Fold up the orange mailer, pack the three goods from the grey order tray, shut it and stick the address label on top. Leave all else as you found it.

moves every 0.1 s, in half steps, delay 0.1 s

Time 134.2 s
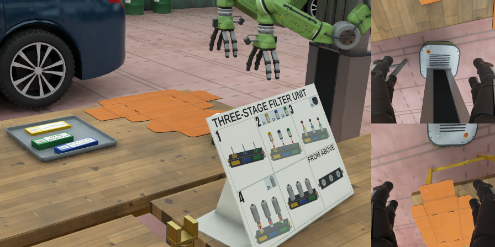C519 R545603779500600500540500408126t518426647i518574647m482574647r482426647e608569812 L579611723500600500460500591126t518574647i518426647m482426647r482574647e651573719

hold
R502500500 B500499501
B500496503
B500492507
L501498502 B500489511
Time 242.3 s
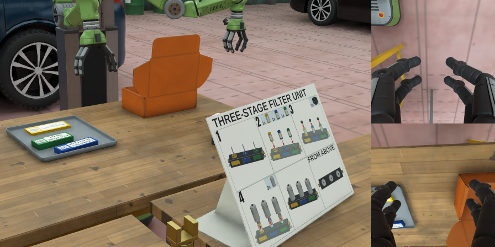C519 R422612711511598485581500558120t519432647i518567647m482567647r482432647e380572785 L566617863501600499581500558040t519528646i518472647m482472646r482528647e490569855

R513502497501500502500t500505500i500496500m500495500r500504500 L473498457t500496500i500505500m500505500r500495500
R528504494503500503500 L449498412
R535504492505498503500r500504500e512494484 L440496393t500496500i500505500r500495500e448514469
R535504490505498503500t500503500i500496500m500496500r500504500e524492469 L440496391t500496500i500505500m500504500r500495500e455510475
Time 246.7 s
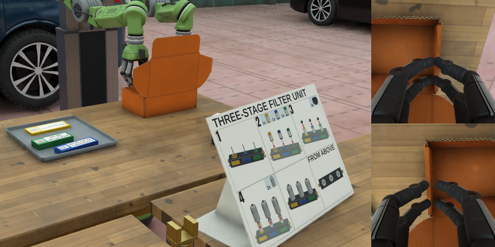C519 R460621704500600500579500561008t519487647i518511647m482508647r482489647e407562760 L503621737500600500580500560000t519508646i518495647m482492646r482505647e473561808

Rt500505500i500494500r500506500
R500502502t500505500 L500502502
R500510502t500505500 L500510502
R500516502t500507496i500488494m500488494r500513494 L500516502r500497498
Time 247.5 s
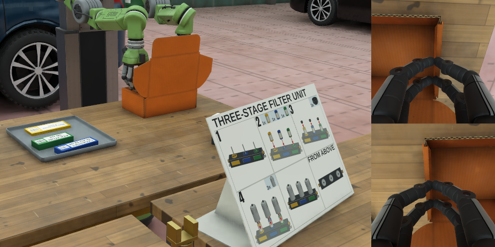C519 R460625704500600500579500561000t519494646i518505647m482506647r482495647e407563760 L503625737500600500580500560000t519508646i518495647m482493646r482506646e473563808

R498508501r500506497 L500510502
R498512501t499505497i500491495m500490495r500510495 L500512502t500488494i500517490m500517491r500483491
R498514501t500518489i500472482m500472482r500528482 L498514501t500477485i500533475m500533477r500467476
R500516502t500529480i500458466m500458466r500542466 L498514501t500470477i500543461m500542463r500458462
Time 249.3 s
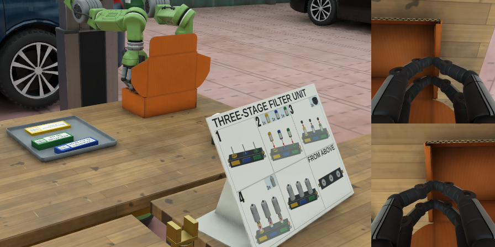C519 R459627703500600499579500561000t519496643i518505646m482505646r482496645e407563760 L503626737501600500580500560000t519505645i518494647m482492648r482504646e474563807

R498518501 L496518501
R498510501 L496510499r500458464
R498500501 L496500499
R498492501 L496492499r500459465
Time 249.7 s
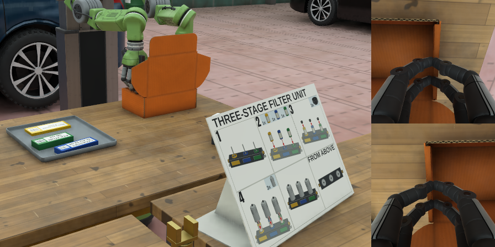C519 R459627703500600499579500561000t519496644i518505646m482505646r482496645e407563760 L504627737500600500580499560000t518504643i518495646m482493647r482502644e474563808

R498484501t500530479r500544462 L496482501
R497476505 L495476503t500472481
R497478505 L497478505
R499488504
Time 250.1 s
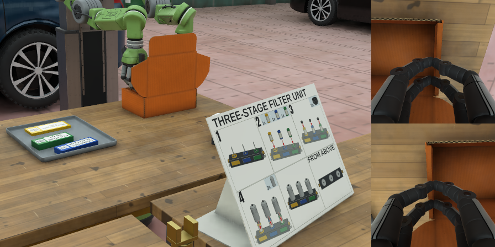C519 R459624703500600500580500561000t519496644i518505646m482505646r482496645e406563760 L503624736500600500580500560000t518503643i518495646m482493647r482502644e473562808

R500496502 L500496502
hold
Lt500474481i500544462m500545462r500461466
Rt500526482i500459467m500459468r500540468 Lt500480487i500537472m500538471r500467475
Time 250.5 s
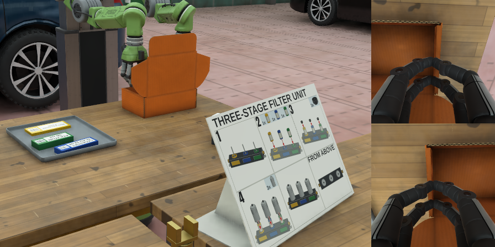C519 R459622703500600500579500561000t519496644i518505646m482505646r482496645e406562760 L503622737500600500580500560000t518503643i518495646m482493647r482502644e473562808

Rt500520487i500466476m500466477r500533477 Lt500486491i500530480m500530479r500475483
R499498504t500514491i500474484m500474484r500524484 Lt500492495i500521488m500521487r500484490
R501498504t499507495i500484491m500484491r500515491 Lt500499498i500511494m500511493r500493495
Rt500500499i500494497m500494497r500505497 Lt500504501i500502499m500503498r500501500
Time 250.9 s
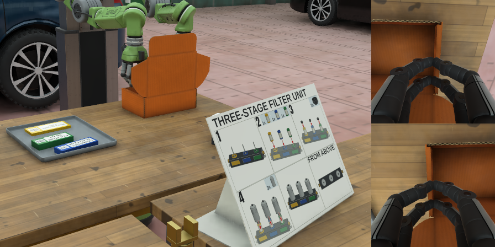C519 R459623703500600500579500561000t519495644i518505646m482505646r482496646e406562760 L503622737500600500580500560000t519505644i518495646m482493647r482503645e473562808

Rt500498500i500498499m500498499r500502499 Li500501499m500502498r500501500
Rt500499500 Lt500502500
R498498501i500499499m500498498 L501498504
R490490508t500490503i500510503m500509502r500491502 L507482522t500504500i500497500m500498500r500504500
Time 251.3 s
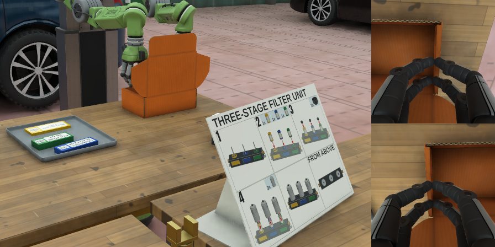C519 R459623703500600500579500561000t519492645i518505646m482506646r482494646e407562760 L503623737500600500580500560000t519509644i518495646m482492646r482506645e473562808

R480480514498502500500t500467506i500538507m500537506r500463506 L515464547t500513502i500485502m500486502r500515502
R473474518498504500500t500446502i500560502m500560502r500439502 L525468576497494503500t500520502i500476502m500477502r500524502
R473474518498504500500t500448498i500556498m500556498r500444498 L532484598494486509500t500517501i500478501m500479501r500522501
R469480519500506500500i500535494m500535494r500465494 L540496608494484515500r500514500
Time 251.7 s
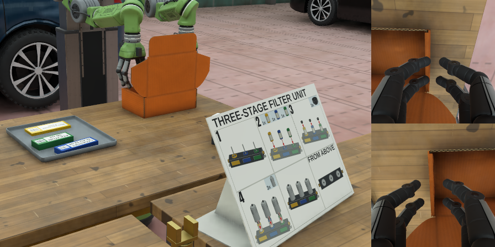C519 R456619705501600499580500560058t519462651i518535653m482536652r482464652e404563763 L506617745499600499579501562021t519521646i518484648m482482647r482517647e473563816

R464486520500506500500i500514495e474512521 L542500609498484518500t500503500i500494499m500495499r500505499
R458490521498506500500t500497499m500503498r500496498e471516526 L542500607501488521500m500499499r500501500e509504549
R454494522498506500500r500500499e468516529 L541500604505492522500t500499500i500500499m500501499r500499500e514498536
R454494522498506500500t500502500r500501500e482510516 L539498604509496523500m500501500e521488526
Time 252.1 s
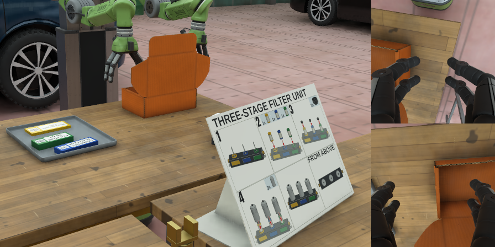C519 R449616709501600497583500556124t519429646i518569647m482570647r482430647e398565768 L514617768488599494571513570044t519530646i518470647m482470647r482530646e473565830

R454494522499506498500i500499500e468508529 L538498606511500521500m500501500e514492510
R453494524499506498500i500499500m500499500 L540500606512504517500i500501500r500499500
R453494524498508500500r500501500 L540500606511506513500t500499501m500501500
R453494524498508500500t500501500m500499500 L538498606507510506500m500501500r500499500
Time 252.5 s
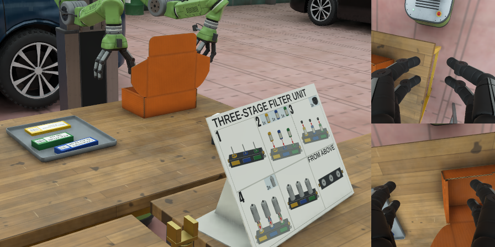C519 R439614714503600496585500552122t519431646i518569647m482569647r482431647e390568776 L522616790473596500568519571043t519529646i518471647m482471646r482529646e477563836

R451494523498506500500r500501500 L536496605505512495500
R452494521498506500500 L534496607502512484500t500499500m500501500
R454494522498506500500 L534496607496514474500
R453494524498506500500 L534498607492514465500
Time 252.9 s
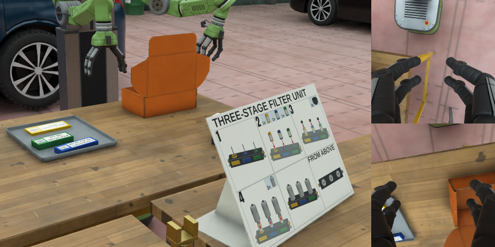C519 R429613718503600494588500548120t519432646i518568647m482568647r482432647e383569783 L530616813476597504573515566041t519528647i518472647m482471646r482529646e476564842

R454494522498506500500 L532498605489514460500
R468496515 L519498575493510471500
R488498507500502500500 L507500532499504487500
R498500500
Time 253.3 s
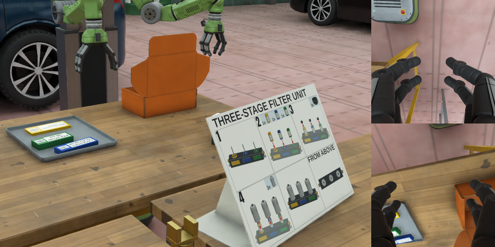C519 R420612722504600492590500544120t519432646i518568647m482568647r482432647e378569790 L537615833499600498581502558040t519528647i518472647m482472646r482529646e466575850

L500500498
hold
hold
B501499500
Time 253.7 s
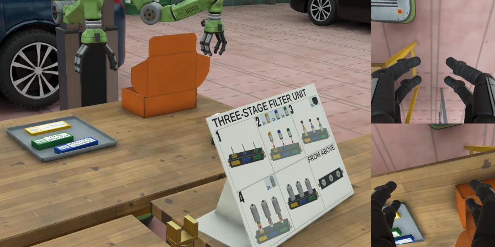C519 R420612722504600492590500544120t519432646i518568647m482568647r482432647e378569790 L538615833501600499581500558040t519528647i518472647m482472646r482529646e465575850

B505493500
B511484501
B518474501
L494498490500500498500 B525465501
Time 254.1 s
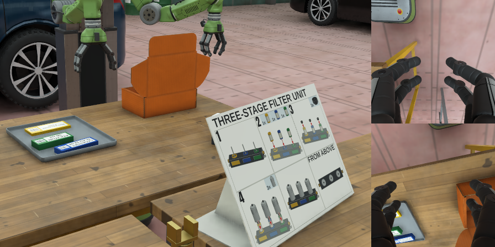C519 R419611720504600492590500544120t519432646i518568647m482568647r482432647e377569786 L537616831500600498581501558040t519528647i518472647m482472646r482529646e464575846

B530458501
L498498491 B534452501
B536449501
B538446502
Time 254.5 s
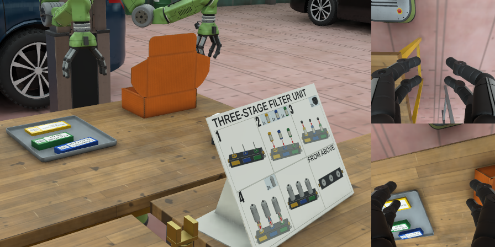C519 R412612699504600492590500544120t519432646i518568647m482568647r482432647e370569766 L529615810501600499581500559040t519528647i518472647m482472646r482529646e456576826

B538446502
B537447502
B535451501
B532455501
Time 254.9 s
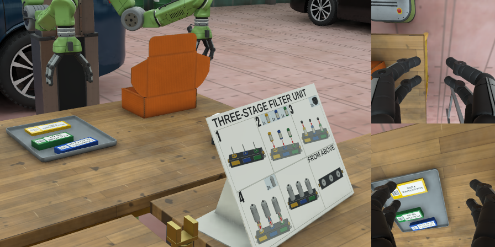C519 R404612672504600492589500545120t519432646i518568647m482568647r482432647e361569740 L520615784501600499581500559040t519528647i518472647m482472646r482529646e448576800

B527461501
B521469501
B515478501
B509488501
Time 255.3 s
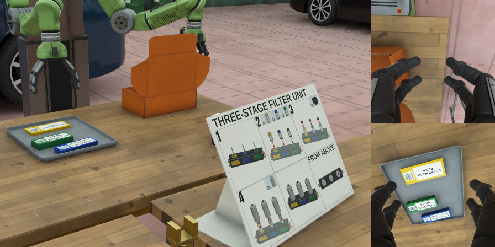C519 R397612652504600493589500545120t519432646i518568647m482568647r482432647e354569720 L513615764501600499581499559040t519528647i518472647m482472646r482529646e441576781

hold
hold
hold
hold
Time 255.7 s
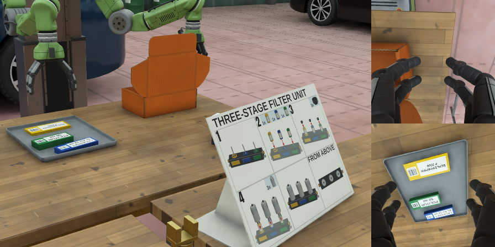C519 R397612649504600492589500545120t519432646i518568647m482568647r482432647e353569717 L513615762501600499580500559040t519528647i518472647m482472646r482529646e440576777

hold
hold
hold
hold
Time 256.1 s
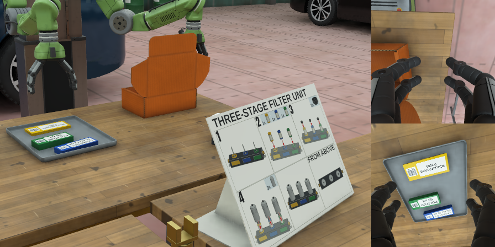C519 R397612649504600492589500545120t519432646i518568647m482568647r482432647e354569716 L513615762501600499580500559040t519528647i518472647m482472646r482529646e440576777

hold
R510504486501476502500t500502500i500498500m500498500r500502500
R521510466503454503500t500508500i500493500m500492500r500508500
R525512457503444503500t500512500i500488500m500488500r500512500
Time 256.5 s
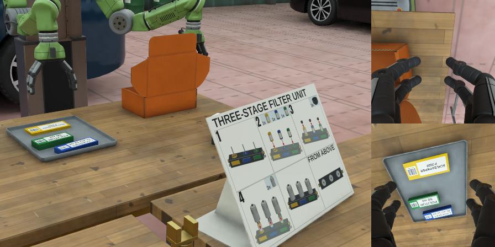C519 R398612648504600493586500551120t519433646i518568647m482568647r482432647e355569715 L513615762501600499580500559040t519528647i518472647m482472646r482529646e440576777

R525512457501444504500t500510500i500489500m500489500r500511500
R526512459501444504500t500507500i500489500m500489500r500511500
R526510461501444502500t500504500i500489500m500488500r500512500
R526510461501444502500t500504500i500489500m500488500r500512500
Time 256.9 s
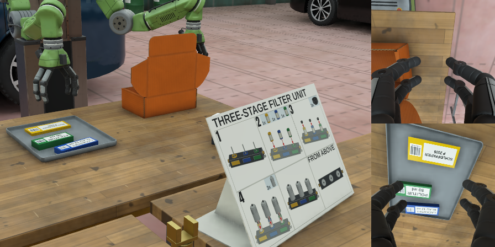C519 R403616639502600497558501582095t519445646i518555647m482555647r482445647e361570704 L513615762501600499580500559040t519528647i518472647m482472646r482529646e440576777

R526512461501444504500t500506500i500489500m500488500r500512500
R526516461501444504500t500508500i500488500m500488500r500512500
R524518459501444502500t500509500i500488500m500488500r500512500
R524522459500444500500t500509500i500490500m500495500r500505500
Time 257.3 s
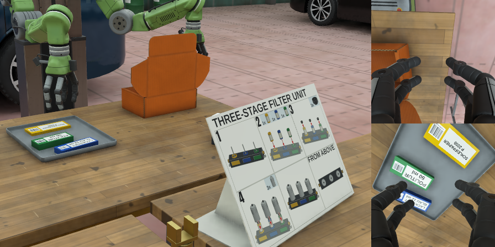C519 R409619630500600500519500598075t519451646i518542647m482541647r482459647e368569694 L513615762501600499580500559040t519528647i518472647m482472646r482529646e440576777

R524524461498444500500t500508500i500495500m500495500r500505500
R524526461498444500500t500510500i500497500
R524526461499444498500t500502500i500495499m500494499r500506499
R524526461499444498500t500506499i500488497m500488497r500512497
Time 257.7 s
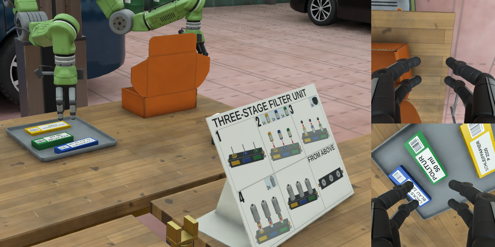C519 R415624621499600501477499597056t519462647i518533647m482533647r482466647e374568685 L513615762501600499580500559040t519528647i518472647m482472646r482529646e440576777

R526526461496446499500t500503500i500499500m500500499r500501500
R523522464496452499500t500506500i500496500m500496500r500504500
R517520471499458498500t500501501i500506502m500506502r500494502
R511514480499470498500
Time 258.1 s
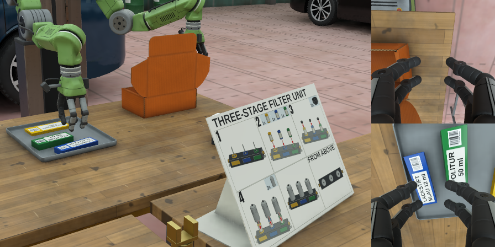C519 R421630613499600501442499581045t519468646i518528646m482528645r482472646e379565677 L513615762501600499580500559040t519528647i518472647m482472646r482529646e440576777

R507508487498480500500t500499500i500505500
R503502495498490500500r500498500
hold
hold
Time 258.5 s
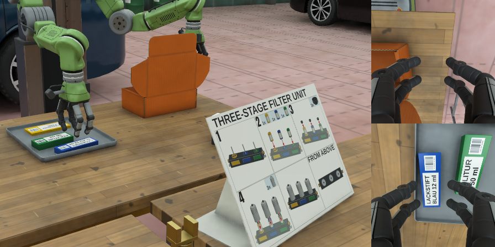C519 R423632609500600501429499570049t519468647i518532647m482532647r482468647e381562673 L513615762501600499580500559040t519528647i518472647m482472646r482529646e440576777

R498520501
R498538501
R497538503
R498528501
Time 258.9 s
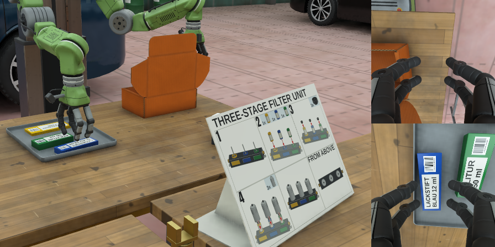C519 R423636609500600501429499570049t519468646i518533646m482532647r482468647e381563673 L513615762501600499580500559040t519528647i518472647m482472646r482529646e440576777

R498520501
R498512501
R495502505
R491500510
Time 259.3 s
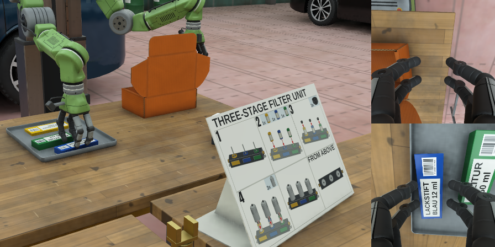C519 R423641609500600501429500570049t519468646i518533646m482532647r482468647e382563673 L513615762501600499580500559040t519528647i518472647m482472646r482529646e440576777

R488500514
R489500512
R495498505
R500498498
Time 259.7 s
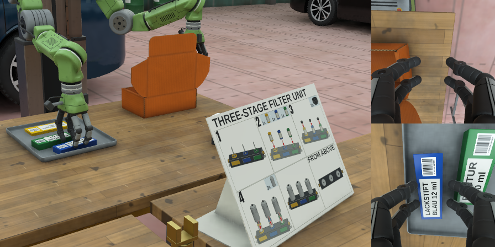C519 R421641611500600500429500570049t519468646i518533646m482532647r482468647e380565675 L513615762501600499580500559040t519528647i518472647m482472646r482529646e440576777

hold
hold
hold
hold
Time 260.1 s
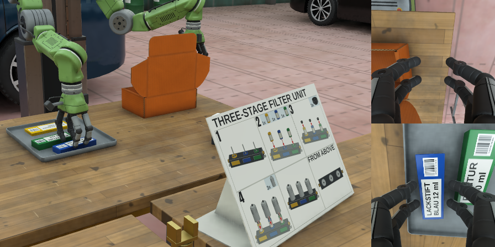C519 R421641611500600500429500570049t519468646i518533646m482532647r482468647e380564675 L513615762501600499580500559040t519528647i518472647m482472646r482529646e440576777

R500506500500498500500
R500512500
R500512500
R500508500
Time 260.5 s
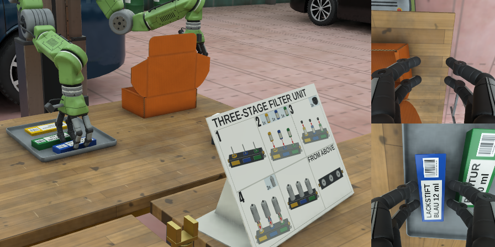C519 R421643611500600501428499570049t519468646i518533646m482532647r482468647e381564674 L513615762501600499580500559040t519528647i518472647m482472646r482529646e440576777

hold
hold
Rt500503500i500498500m500497500r500503500
Rt500508500i500492500m500495500r500505500
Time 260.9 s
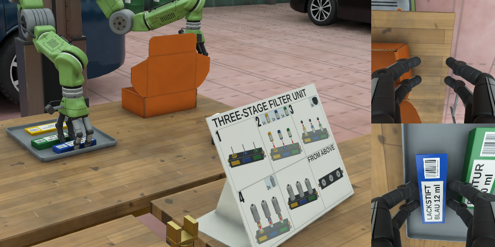C519 R422644611500600501428499570049t519468646i518533646m482532647r482468647e381564674 L513615762501600499580500559040t519528647i518472647m482472646r482529646e440576777

R500500502t500505500i500490500m500495500r500505500
Rt500505500i500495500m500494500r500506500
Rt500503499m500495499r500504499
Rt500509498i500489497m500488497r500512497
Rt500514496i500481494m500481494r500519494
Rt500515495i500479493m500479493r500521493
R498496501
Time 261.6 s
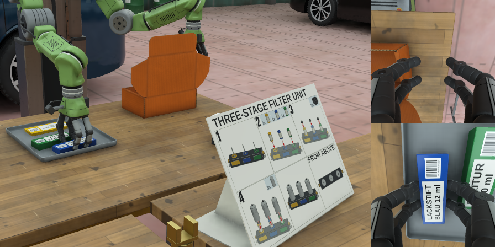C519 R422644611500600501428500570039t519473647i518528646m482527647r482473647e381564674 L513615762501600499580500559040t519528647i518472647m482472646r482529646e440576777

R498488501i500480494
R498474501
R498450501
R500434502
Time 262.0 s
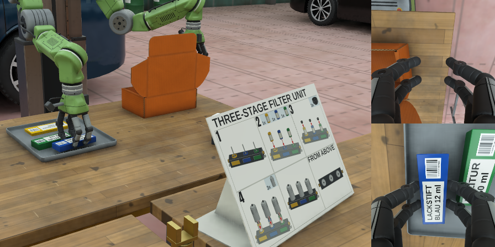C519 R422641611500600500428500570038t519474646i518528646m482527646r482473646e380564674 L513615762501600499580500559040t519528647i518472647m482472646r482529646e440576777

R500452502
R498482501500500500500
hold
hold
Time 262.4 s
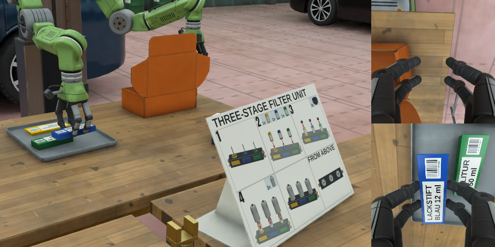C519 R422633611500600500428500570038t519474646i518528646m482527646r482473646e380564676 L513615762501600499580500559040t519528647i518472647m482472646r482529646e440576777

hold
hold
R468498513500502500500
R434498525
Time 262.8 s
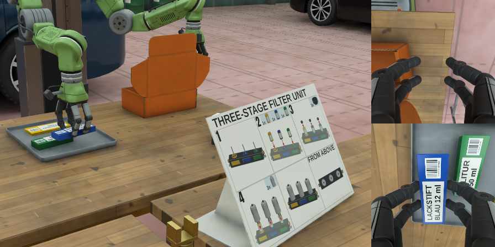C519 R421633611500600500428500570038t519474646i518528646m482527646r482473646e380564676 L513615762501600499580500559040t519528647i518472647m482472646r482529646e440576777

R421502530500504500500 L498498501
R424504527500504500500
R446516520
R469530511502502500500
